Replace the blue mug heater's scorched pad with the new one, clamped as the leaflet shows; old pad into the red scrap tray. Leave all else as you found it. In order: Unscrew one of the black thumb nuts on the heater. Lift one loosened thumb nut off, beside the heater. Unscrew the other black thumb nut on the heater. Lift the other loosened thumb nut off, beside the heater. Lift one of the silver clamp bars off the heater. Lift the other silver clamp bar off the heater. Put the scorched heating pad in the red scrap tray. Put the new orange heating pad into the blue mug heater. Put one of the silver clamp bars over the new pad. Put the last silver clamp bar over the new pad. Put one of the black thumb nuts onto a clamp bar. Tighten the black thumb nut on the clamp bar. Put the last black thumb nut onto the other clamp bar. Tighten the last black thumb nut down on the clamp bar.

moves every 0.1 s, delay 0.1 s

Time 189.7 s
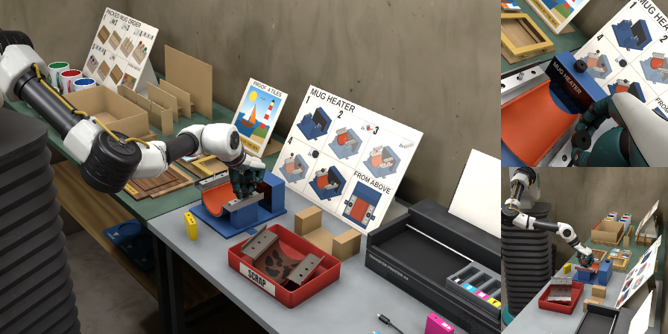C528 R496706606500600500563500578019t515531624i524564625m507565625r490543556l478541551e431642526

R500498500500548500500t501516495i499492498m499491497
R500498500499554499500t501513496i499493498m499493497
R500498500499558499500t500512496i499494498
R500498500499559500500t500514496i498493498
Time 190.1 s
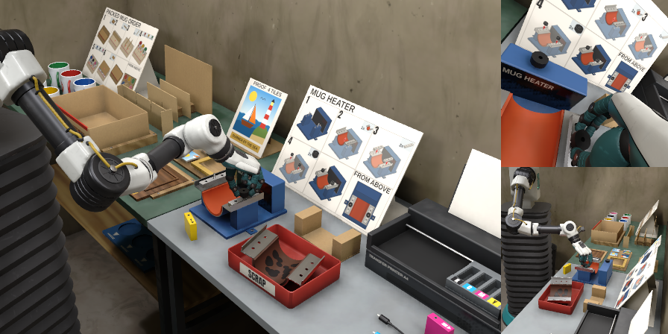C528 R496706606500600501597500525019t516530624i524564625m506565625r490543556l478541551e422659536

R500498500499558500500t500513496i498494499m500494498
R500498500499558500500t500514496
R499498499499559500500t500515495m500494498
R499498499499560500500t501517495i499493498m500493498
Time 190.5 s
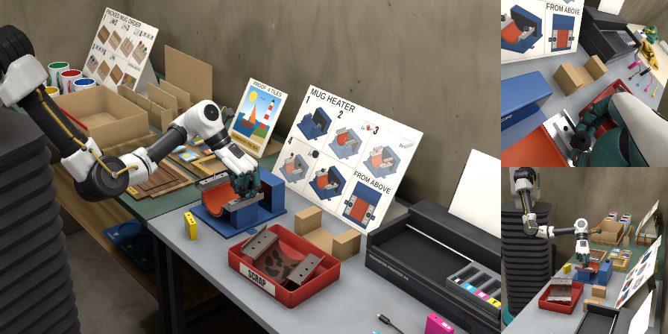C528 R496706607500600501584501446020t515529624i523564625m506564625r490543556l478541551e417671564

R499498499498557500500t501511497i500496499m500495499
R498497499498538500500t500504499i500499499m500498499
R498497499499516500500t501499500i500501500m500501500
Rt501498500i499502500m500501499
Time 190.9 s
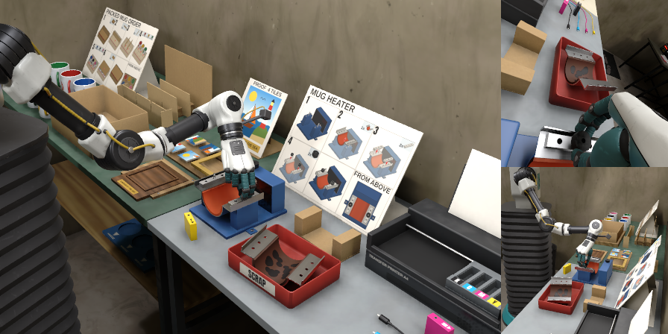C528 R497706607500600500526500403020t514529624i524564625m506565625r490543556l478541551e423664586

hold
hold
Rt500501500
hold
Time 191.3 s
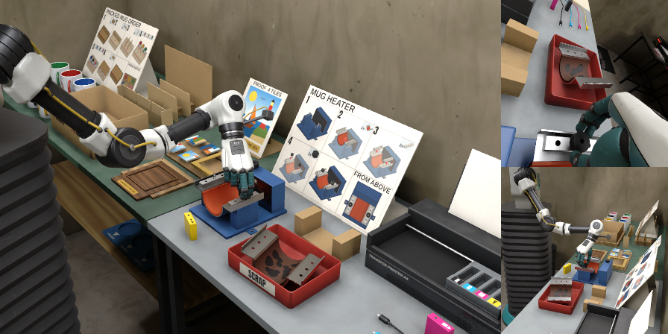C528 R496706606500600500523500403025t515526624i523566625m506566624r490543556l478541551e423664586

hold
hold
R499499500501477500500t500498500i500503500m500503501
R499499500501454500500
R498498499500441500500m500502500
